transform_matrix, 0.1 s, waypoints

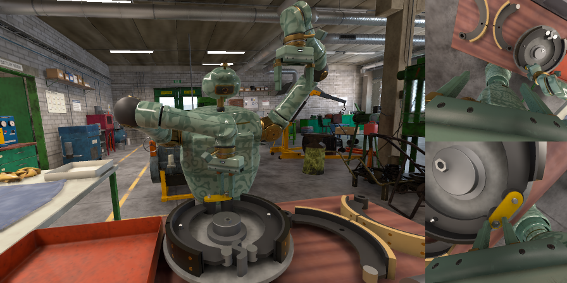R 417 -44 105, 0 0 -100, -63 -77 0, 26. L 408 194 437, 0 0 -100, 17 -98 0, 110. Base. Camera 1017 -167 358, -98 14 -14, 14 99 -4
right matrix: 0.775 -0.632 -0.001 0.417 -0.632 -0.775 -0.005 -0.044 0.002 0.004 -1.000 0.105; gripper: 0.026
left matrix: 0.985 0.173 -0.004 0.408 0.173 -0.985 -0.004 0.194 -0.005 0.003 -1.000 0.437; gripper: 0.110
base: 0.000 0.000 0.000

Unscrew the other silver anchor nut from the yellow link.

right matrix: 0.378 -0.926 0.003 0.417 -0.926 -0.378 -0.010 -0.045 0.010 0.001 -1.000 0.105
left matrix: 0.986 0.164 -0.004 0.408 0.164 -0.986 -0.003 0.194 -0.004 0.003 -1.000 0.437
base: 0.000 0.000 -0.001
